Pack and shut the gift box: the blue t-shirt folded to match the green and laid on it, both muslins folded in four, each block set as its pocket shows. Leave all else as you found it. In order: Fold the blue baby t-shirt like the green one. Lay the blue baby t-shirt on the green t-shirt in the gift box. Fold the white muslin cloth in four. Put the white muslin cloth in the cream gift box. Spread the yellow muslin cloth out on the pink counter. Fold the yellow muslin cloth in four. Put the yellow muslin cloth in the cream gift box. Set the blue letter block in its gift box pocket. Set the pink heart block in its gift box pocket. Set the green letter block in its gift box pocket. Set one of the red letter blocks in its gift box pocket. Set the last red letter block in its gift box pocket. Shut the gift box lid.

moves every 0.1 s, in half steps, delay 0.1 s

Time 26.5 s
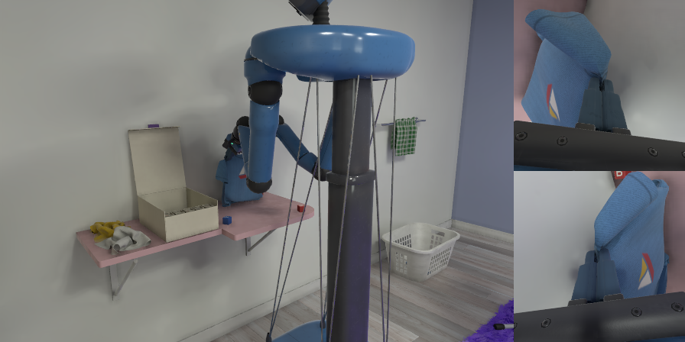C512 R499580712460574553530566431004e577586640 L464580685460575553442434548004e504585588

R520532472 L522532474
R520532472 L520532472
R522532474 L520532472
R520532475 L522532474
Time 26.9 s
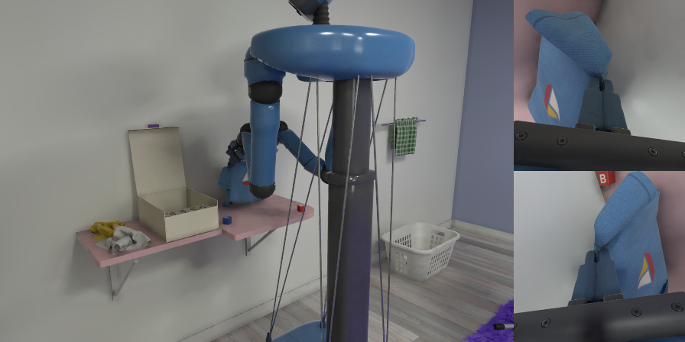C512 R503586706460574553530566431004e585588634 L468587679460575553442434548004e506587579

R519532474 L522532474
R520534472 L519534474
R520534472 L519534474
R522532474 L522532474
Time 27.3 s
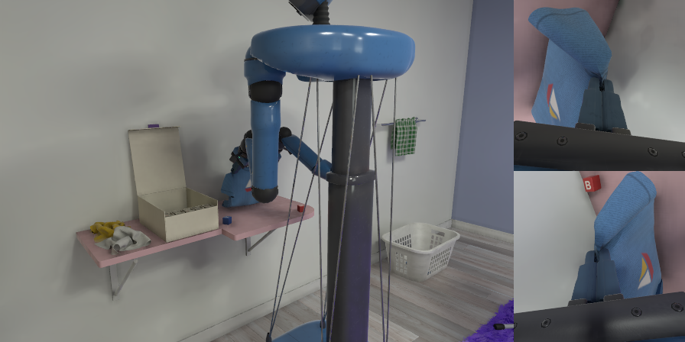C512 R507594701460575553530566431004e593589628 L472594674460575553442434548004e508589569

R522532474 L523532472
R520534472 L522534474
R520534472 L522534474
R520532472 L520534472
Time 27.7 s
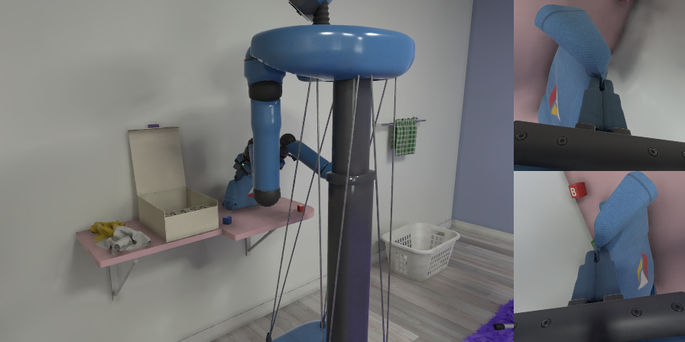C512 R512601695460575553530566431004e602589623 L476600669460574553442434548004e510589560

R520532472 L520532472
R520532472 L522532474
R520532472 L522530474
R520532472 L522530474
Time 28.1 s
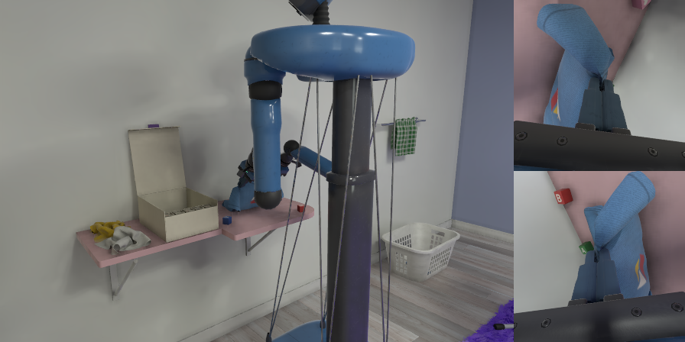C512 R516607690460575553530566431004e610588619 L480607663460575553442434548004e510589552

R520530472 L522530474
R521530471 L521532471
R521530471 L521532471
R521532471 L522530474
